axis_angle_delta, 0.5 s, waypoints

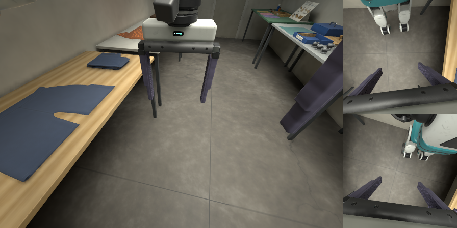R 297 -224 1167, 0 0 -100, 0 100 0, 128. L 439 22 1098, 0 0 -100, 0 100 0, 128. Base. Head 6 45. Camera 150 8 1313, 71 7 -70, 10 -100 0

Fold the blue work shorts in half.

right position: 0.1 0.0 0.0; rotation: -0.78 0.63 0.06 0.1
left position: 0.1 0.1 0.0; rotation: -0.85 0.49 0.21 0.1
base: 6.1 0.3 6.3
